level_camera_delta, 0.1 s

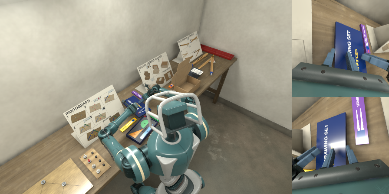R -41 1079 1147, -61 78 8, 56 37 74, 35. L -130 1081 1071, -13 67 73, 82 -34 46, 35. Base. Camera 1112, 0 67 75, 100 0 0

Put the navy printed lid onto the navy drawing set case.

R498471495499499501499 L505471499501501499499 B500500500
